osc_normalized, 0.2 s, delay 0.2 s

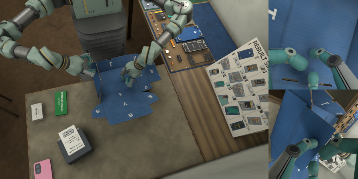R 481 -108 978, -2 71 -71, -2 71 71, 10, tips 0 1 146, 17 9 108, -16 10 109. L 511 44 867, -7 -45 -89, -63 -67 39, 9, tips 0 0 146, 16 -9 108, -16 -9 108. Base. Camera 963 -96 1769, -38 18 -91, 28 96 7

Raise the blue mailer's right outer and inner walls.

[-0.009, -0.280, -0.088, 0.000, 0.000, 0.000, 0.86, 0.000, 0.000, 0.000, 0.000, 0.000, 0.000, 0.000, 0.000, 0.000, -0.001, -0.002, 0.001, 0.000, 0.000, 0.000, 0.82, 0.000, 0.000, 0.000, 0.000, 0.000, 0.000, 0.000, 0.000, 0.000, 0.000, 0.000, 0.000]
